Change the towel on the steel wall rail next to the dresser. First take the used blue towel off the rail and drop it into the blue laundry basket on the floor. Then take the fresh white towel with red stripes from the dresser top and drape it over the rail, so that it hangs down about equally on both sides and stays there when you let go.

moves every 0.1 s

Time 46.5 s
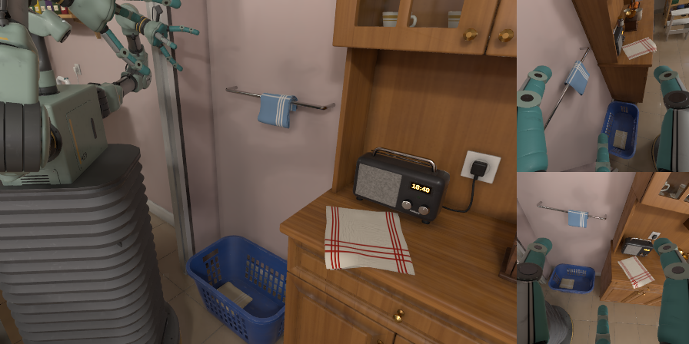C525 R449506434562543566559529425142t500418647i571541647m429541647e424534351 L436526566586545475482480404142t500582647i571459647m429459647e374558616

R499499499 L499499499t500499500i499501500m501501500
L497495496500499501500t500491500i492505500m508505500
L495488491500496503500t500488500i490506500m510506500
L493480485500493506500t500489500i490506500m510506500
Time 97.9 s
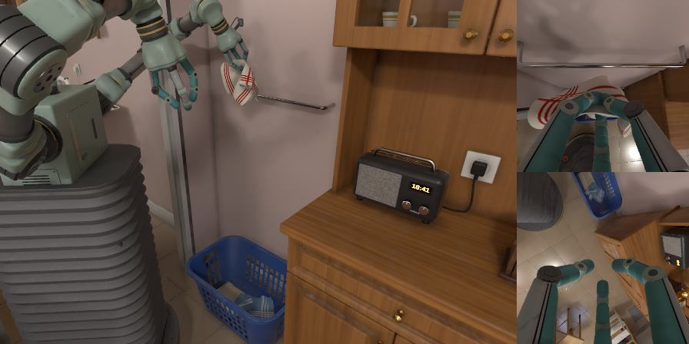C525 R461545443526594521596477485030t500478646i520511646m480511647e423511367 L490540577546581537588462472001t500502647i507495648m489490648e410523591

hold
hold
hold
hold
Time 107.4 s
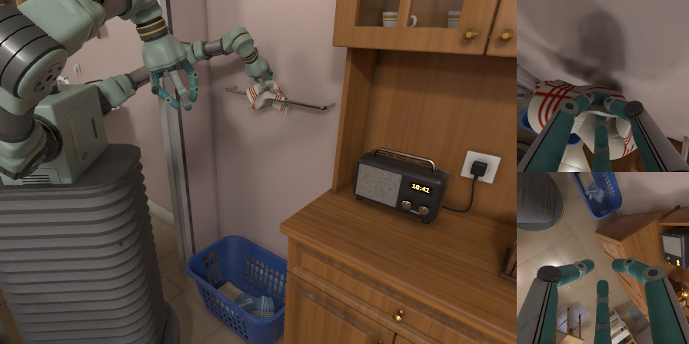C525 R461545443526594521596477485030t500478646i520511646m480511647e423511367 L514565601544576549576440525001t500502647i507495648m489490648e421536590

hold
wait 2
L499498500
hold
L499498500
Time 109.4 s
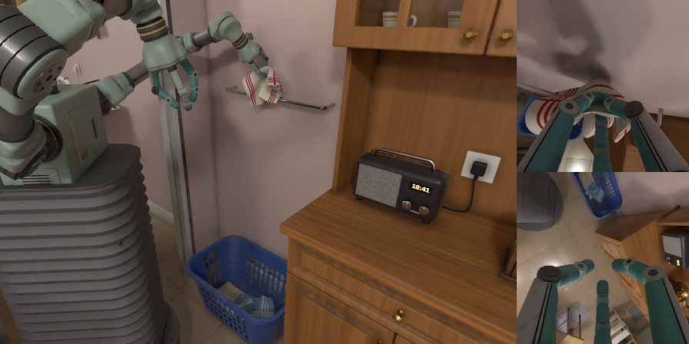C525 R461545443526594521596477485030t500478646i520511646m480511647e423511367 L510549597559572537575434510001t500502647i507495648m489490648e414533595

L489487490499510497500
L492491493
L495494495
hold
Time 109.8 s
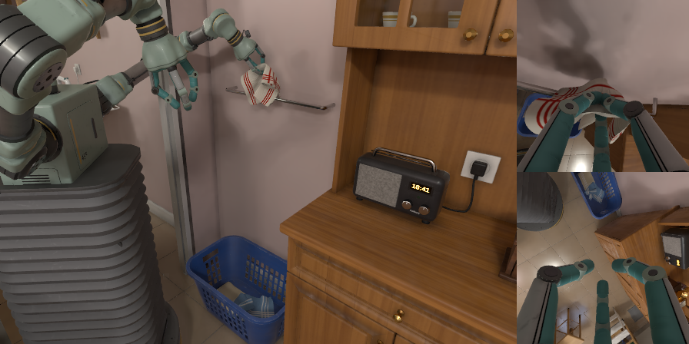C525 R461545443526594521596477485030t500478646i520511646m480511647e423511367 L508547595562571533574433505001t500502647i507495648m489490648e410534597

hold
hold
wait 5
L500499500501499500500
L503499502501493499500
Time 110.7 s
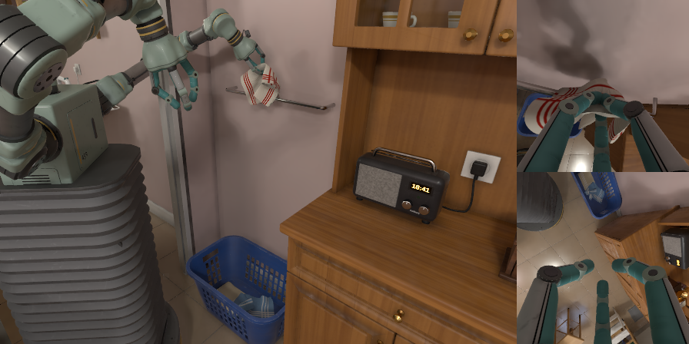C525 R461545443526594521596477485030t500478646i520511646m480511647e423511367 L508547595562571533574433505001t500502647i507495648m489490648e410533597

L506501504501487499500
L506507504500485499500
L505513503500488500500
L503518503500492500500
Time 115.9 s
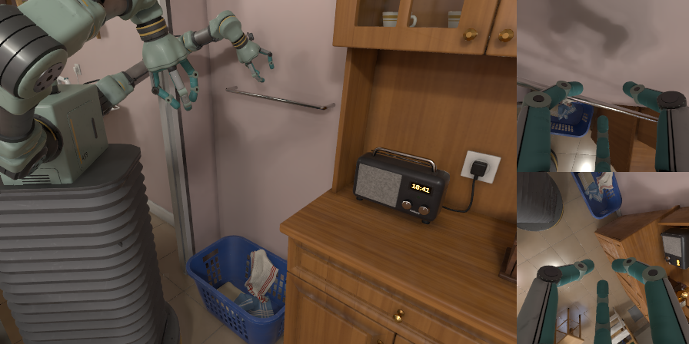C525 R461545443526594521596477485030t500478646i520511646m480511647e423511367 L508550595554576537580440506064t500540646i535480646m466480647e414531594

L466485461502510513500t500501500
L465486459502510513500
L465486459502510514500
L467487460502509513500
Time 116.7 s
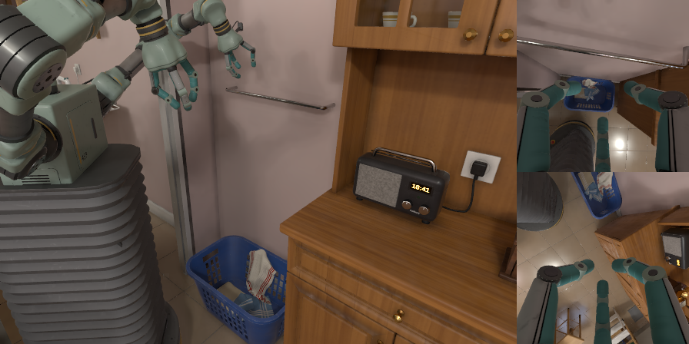C525 R461545442526594521596477485030t500478646i520511646m480511647e423511367 L489543573540586532591461488067t500541646i536479646m464479647e410518588

L496498497
hold
hold
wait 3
R499501500 L499501499
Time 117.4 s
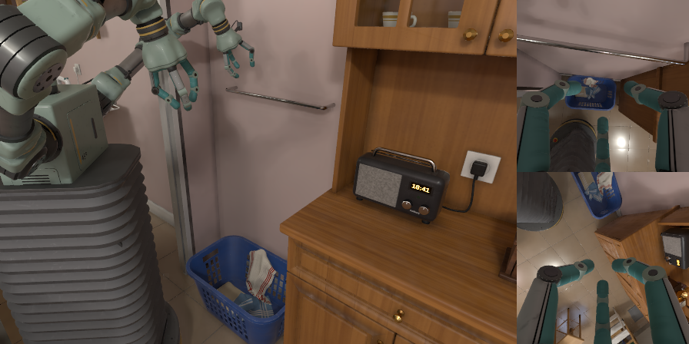C525 R461545442526594521596477485030t500478646i520511646m480511647e423511367 L488543572539586531592463487067t500541646i536479646m464479647e409518588

R499504500e500505501 L499504499e503506498
R499510500e500510501 L499509499e503511498
R498515499e500516501 L499514500e502516498
R499519499e501521501 L499519499e502521498
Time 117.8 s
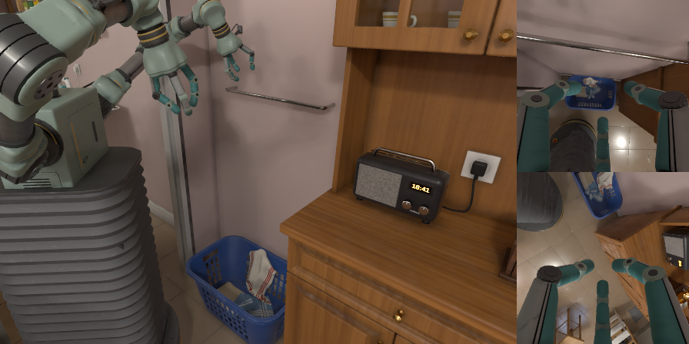C525 R461548443526594521596477485030t500478646i520511646m480511647e423513367 L488547572539586531592463487067t500541646i536479646m464479647e409520588

R499524499e502526501 L499524499e502525499
R499529499e503529500 L498529499e503529500
R499530500e503530500 L498530500e503530500
R499530500e502529500 L499529500e503530500
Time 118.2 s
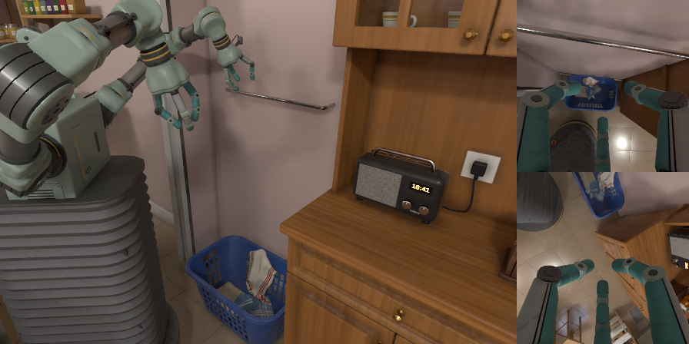C525 R461557442526594521596477485030t500478646i520511646m480511647e423522367 L488555571539586531592463487067t500541646i536479646m464479647e409529588

R498527500e502528501 L499527500e503529499
R498526499e501528501 L499526500e503528499
R498526499e502528501 L498525499e502528498
R499527499e502529501 L498526499e502528498
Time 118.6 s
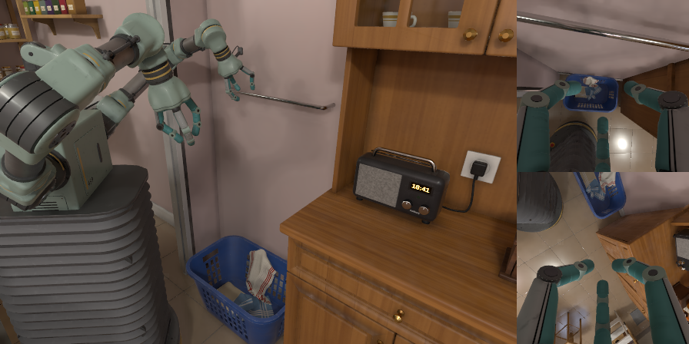C525 R461567442526594521596477485030t500478646i520511646m480511647e423531366 L488565572539586531592463487067t500541646i536479646m464479647e410538589

R499528499e502529501 L498527499e502529498
R499528500e502529501 L499528499e503529499
R499525500e501527501 L499525500e503528498
R499526500e502528501 L499525500e503528498
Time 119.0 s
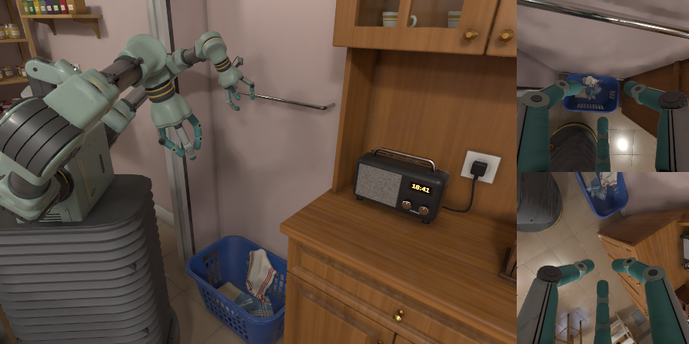C525 R461576443526594521596477485030t500478646i520511646m480511647e423540366 L488575571539586531592463487067t500541646i536479646m464479647e410547589

R499525500e501528501 L499525500e502527498
R499527499e502529501 L499527499e502529499
R499527499e501528501 L499527499e502528498
R499526499e501528501 L499526499e503528498
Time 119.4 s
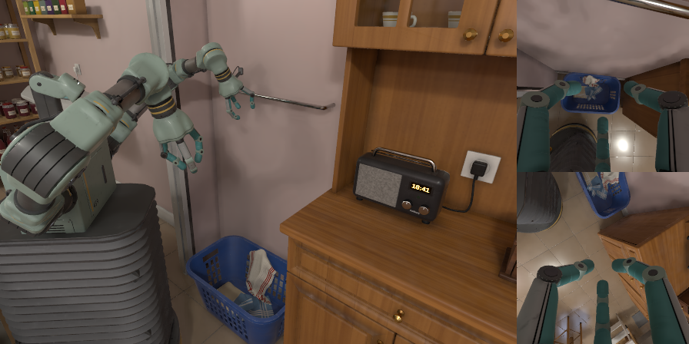C525 R461586442526594521596477485030t500478646i520511646m480511647e423549366 L488584571539586531592463487067t500541646i536479646m464479647e410556589

R498527500e501529501 L499527500e502529499
R498528500e502530501 L499527500e502530499
R498529500e502530501 L499528500e502530499
R499527499e502529501 L499527500e502529499
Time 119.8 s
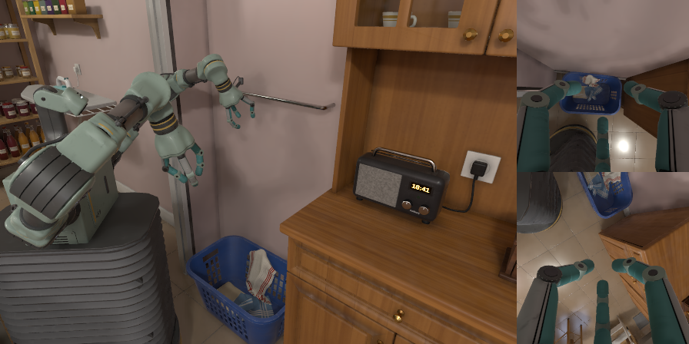C525 R461594443526594521596477485030t500478646i520511646m480511647e423559366 L488592572539586531592463487067t500541646i536479646m464479647e410566589

R499526499e501528501 L499526499e502528499
R499526499e501528501 L498526499e502528499
R499526500e501528501 L498525499e502528498
R499526500e501529501 L499526499e502529498
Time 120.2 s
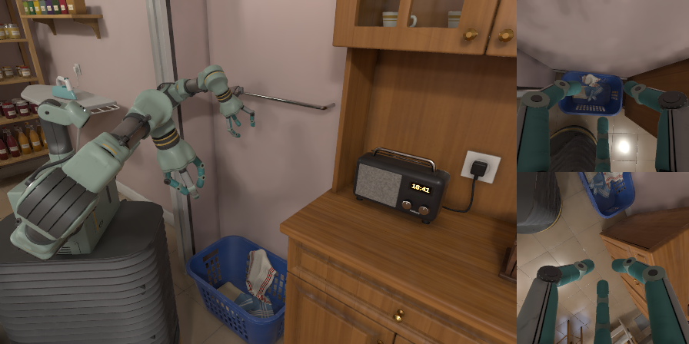C525 R461604442526594521596477485030t500478646i520511646m480511647e423568366 L488602571539586531592463487067t500541646i536479646m464479647e409574589

R499527500e502529501 L499527500e502529498
R499528500e502529501 L499527500e503529499
R499527499e502528501 L499526500e502528499
R499526499e501527501 L499525500e502528499
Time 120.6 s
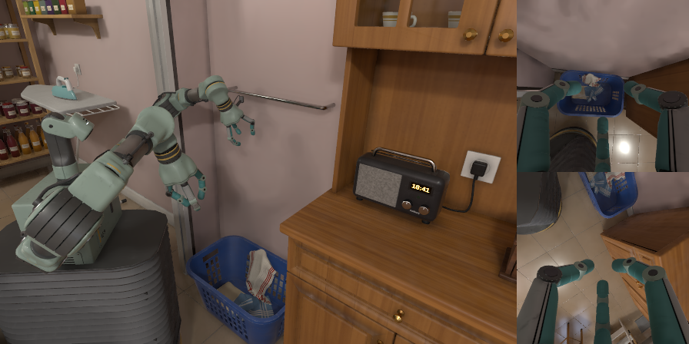C525 R461613443526594521596477485030t500478646i520511646m480511647e423577367 L488611572539586531592463487067t500541646i536479646m464479647e410584589

R499523499e501527501 L499523499e502526498
R499520500e500524502 L499520499e502524497
R499515500e500520503 L499515499e502520496
R499510500e500514502 L499510500e502514497
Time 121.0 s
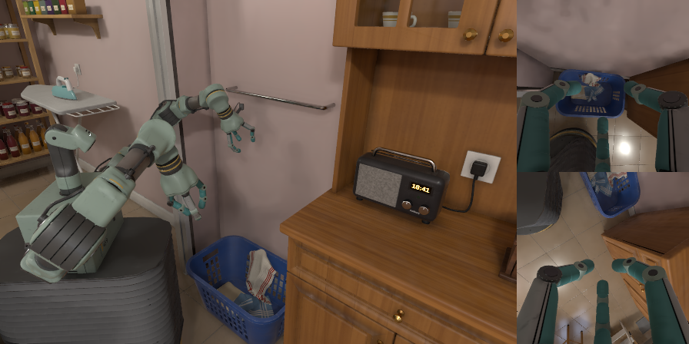C525 R461619443526594521596477485030t500478646i520511646m480511647e423585367 L488617571539586531592463487067t500541646i536479646m464479647e410591588

hold
hold
hold
hold
L497508497500500501500
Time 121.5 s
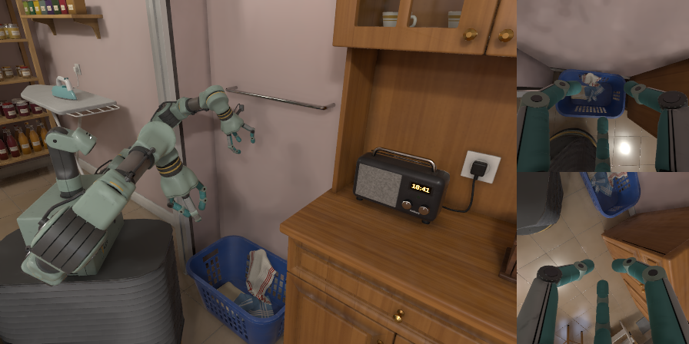C525 R461620443526594521596477485030t500478646i520511646m480511647e423586367 L488618572539586531592463487067t500541646i536479646m464479647e409593588

L494517495500501502500
L490531491499501504500
L488543489499502505500
L485553486499501506500
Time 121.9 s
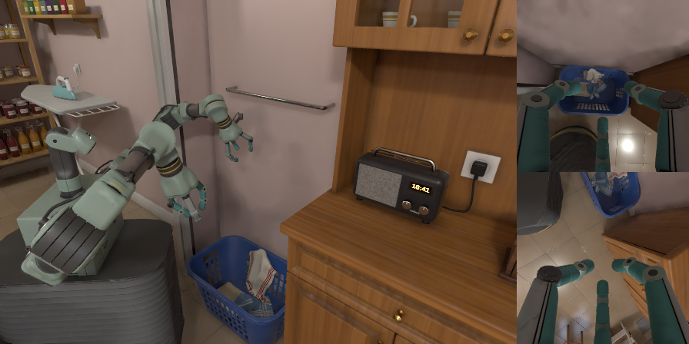C525 R461620443526594521596477485030t500478646i520511646m480511647e423586367 L485629569536588530593467486067t500541646i536479646m464479647e410597590

L484560484499502506500
L482563483498502507500
L482565483498502507500
L481565483498502508500
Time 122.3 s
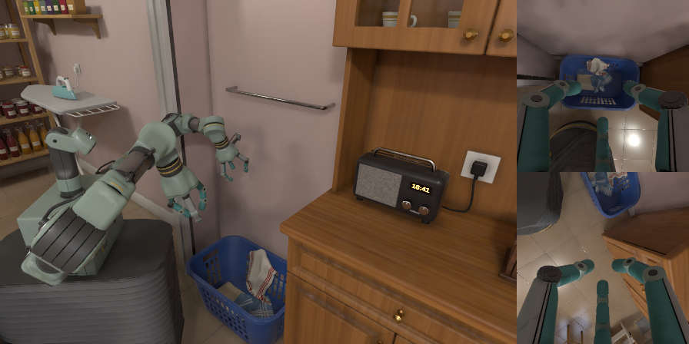C525 R461620443526594521596477485030t500478646i520511646m480511647e423586367 L480650563530591528595473485067t500541646i536479646m464479647e412606594

L482565483498502507500
L482565482498502507500
L482565482498502507500
L482565483499502508500
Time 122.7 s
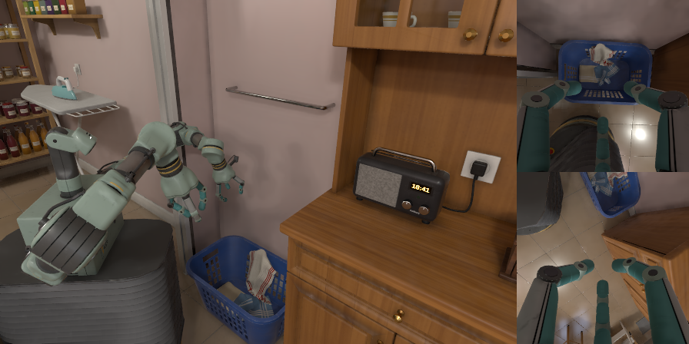C525 R461620443526594521596477485030t500478646i520511646m480511647e423586367 L474671558523594526597481483067t500541646i536479646m464479647e415616596

L482565483499502508500
L482565483498502507500
L482565483498502506500
L483565483498501506500
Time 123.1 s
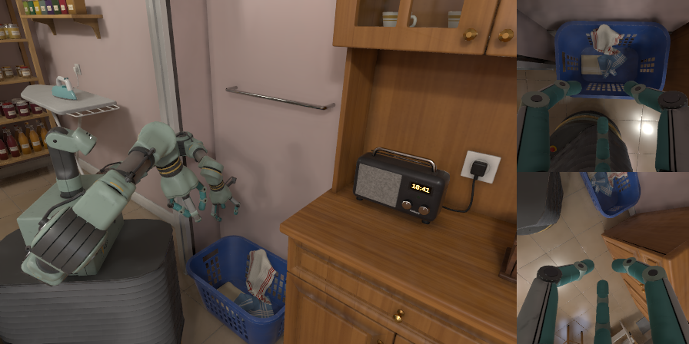C525 R461620443526594521596477485030t500478646i520511646m480511647e423586367 L468693552516596524598488481067t500541646i536479646m464479647e420627596

L483565484498501506500
L484564484498501505500
L485564485498501505500
L486563485498501504500
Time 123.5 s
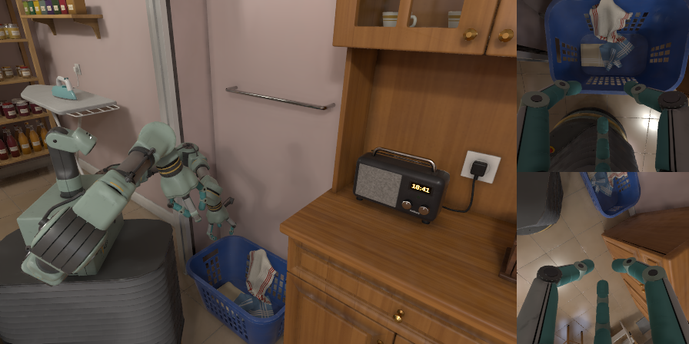C525 R461620443526594521596477485030t500478646i520511646m480511647e423586367 L463714547510597522598494480067t500541646i536479646m464479647e424640594

L486562486498501504500
L486561486
L487560487498500502500
L488561487498500502500
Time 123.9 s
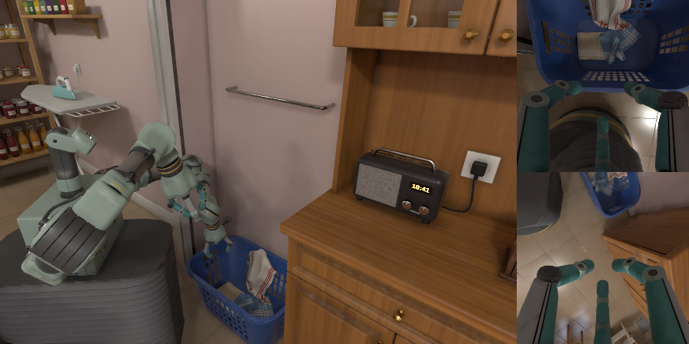C525 R461620442526594521596477485030t500478646i520511646m480511647e423586367 L459735543507598521598497480067t500541646i536479646m464479647e426653591

L488561488498500502500
L488561488498500502500
L488561488
L489558488498500501500
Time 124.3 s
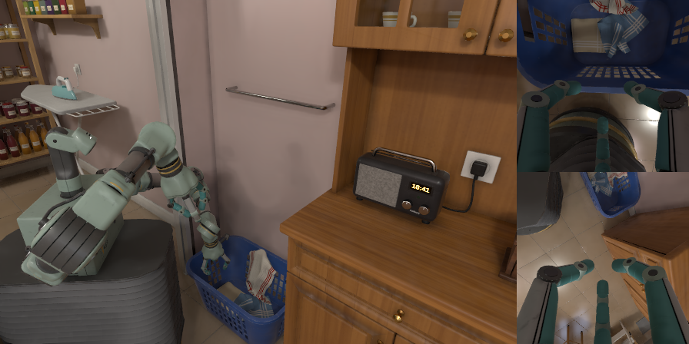C525 R461621442526594521596477485030t500478646i520511646m480511647e423586367 L456755539504598519598499480067t500541646i536479646m464479647e427666587

L490554489498500501500
L492543491
L493532493
L496518496
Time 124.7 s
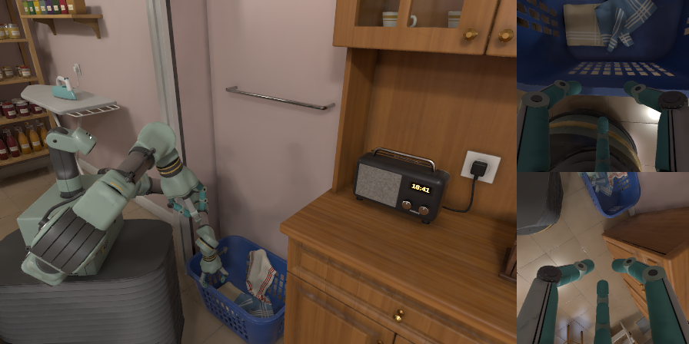C525 R461621442526594521596477485030t500478646i520511646m480511647e423586367 L453769536503598517598500480067t500541646i536479646m464479647e426677582

L498508498
hold
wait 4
L500499501
L501499501
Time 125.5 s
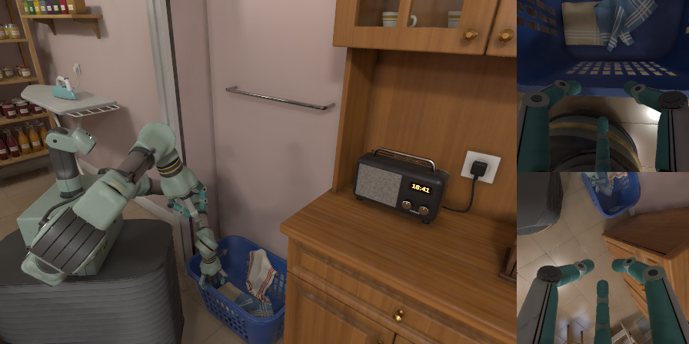C525 R461621442526594521596477485030t500478646i520511646m480511647e423586367 L453771536504598517598500480067t500541646i536479646m464479647e426679582

hold
L500499500
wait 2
L500507500t500499500i499501500m502501500
L500515500t500494499i493504499m507504499
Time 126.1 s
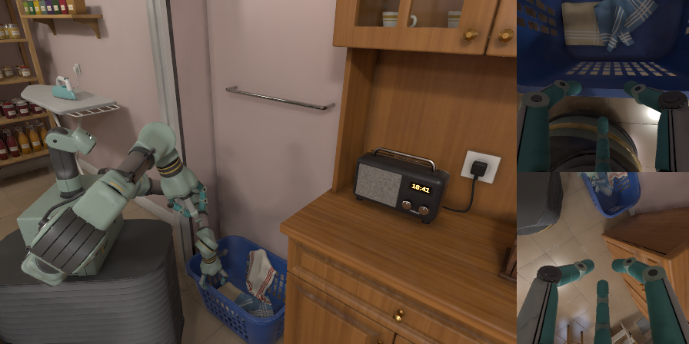C525 R461621442526594521596477485030t500478646i520511646m480511647e423586367 L453771536504598517598500480067t500541646i536479646m464479647e425679581

L500523501t500499500i498501500m502501500
L500527501500501501500t500493499i492505499m508505498
L501530501t500501501i501500501m500500501
L500530501t500500501i501500501m499500501
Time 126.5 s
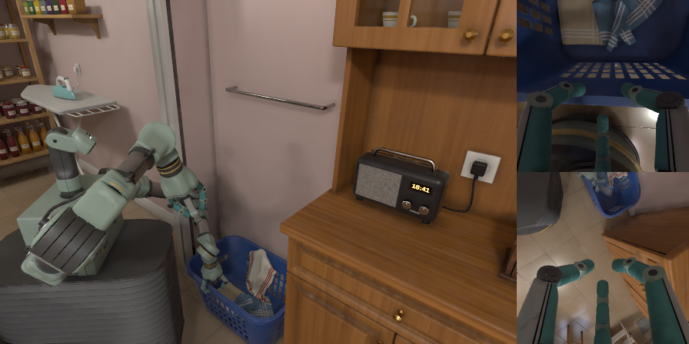C525 R461621442526594521596477485030t500478646i520511646m480511647e423586367 L453778536503598517598501480055t500536646i531482646m470482646e425684579

L500528501m497498501
L500523500499500499500i501499500
L500515500
hold
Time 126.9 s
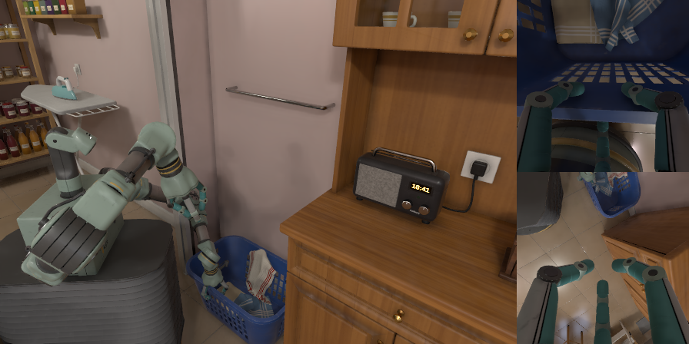C525 R461621442526594521596477485030t500478646i520511646m480511647e423586367 L454788536503599517598501479059t500538647i532481647m468481647e423689576

hold
L500499500500500500500t500495500i496502500m504502500
Lt500494500m504503500
Lt500494500m504503500
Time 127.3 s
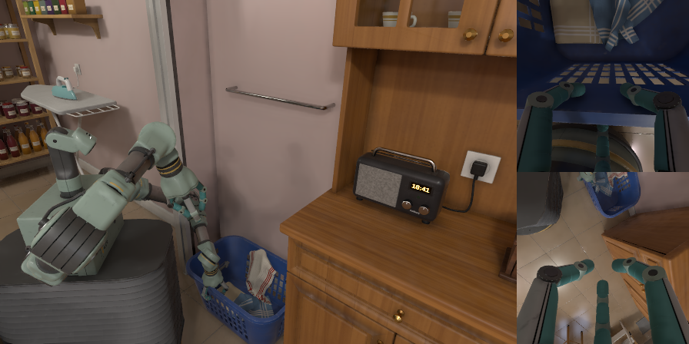C525 R461621442526594521596477485030t500478646i520511646m480511647e423586367 L454789536503599517598500479053t500534647i530483647m470482647e423690576

Lt500494500i496502500m504503500
Lt500494500i496502500m505502500
Lt500494500i496502500m505502500
Lt500494500i496503500m505502500
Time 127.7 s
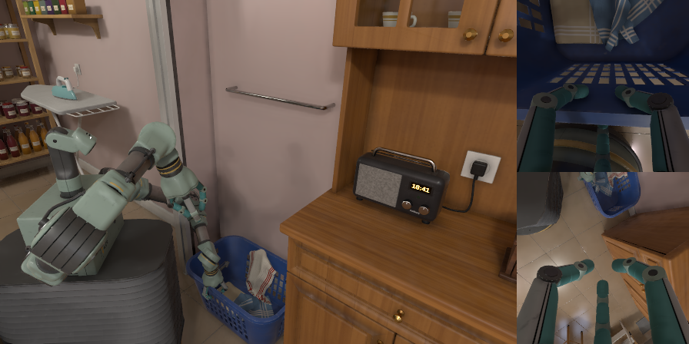C525 R461621442526594521596477485030t500478646i520511646m480511647e423586367 L454789536503599517598500479043t500528647i527484646m474485647e423690576

Lt500494500i496503500m504503500
Lt500494500i496503500m504503500
Lt500494499i496502500m504503500
L499499500t500493499i496502500m505503500
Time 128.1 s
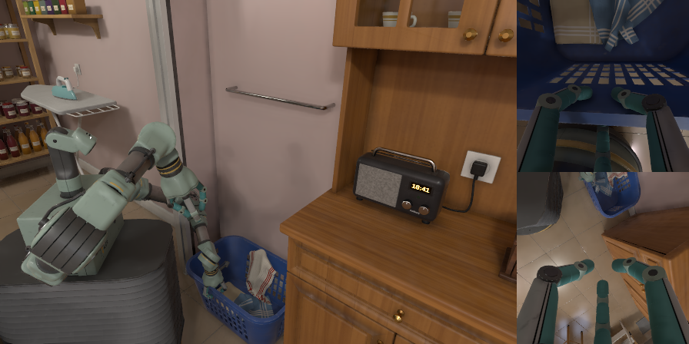C525 R461621442526594521596477485030t500478646i520511646m480511647e423586367 L454789536503599517598500479031t500521647i522488647m479488647e423690576

Lt500493499i496502500m505503500
Li496502500m505503500
Lt500494499i496502500m505503500
Lt500494500i496502500m505503500
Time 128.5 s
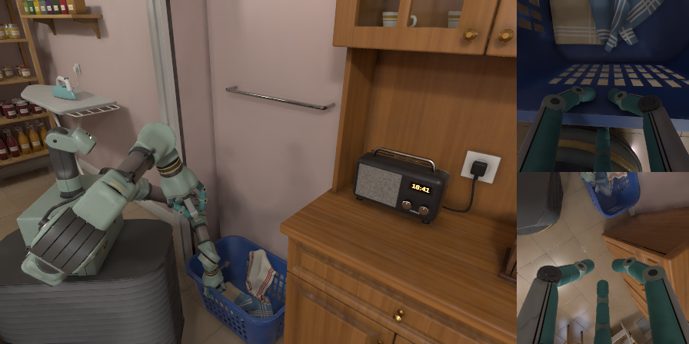C525 R461621442526594521596477485030t500478646i520511646m480511647e423586367 L454789537503599517598500480021t500517647i518490647m484491647e423690576

Lt500494500i496502500m505503500
Lt500493499i496503500m501500499
Lt500492499i496503500m500500499
Lt500492499i495503500
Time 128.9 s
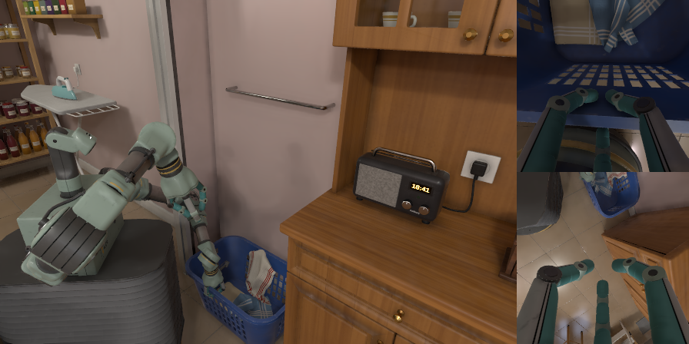C525 R461621442526594521596477485030t500478646i520511646m480511647e423586367 L454789537503599517598500480013t500512648i513493647m486491647e423690576

Lt500492499i495502500
Li495502500
Li495503500
Li495503499
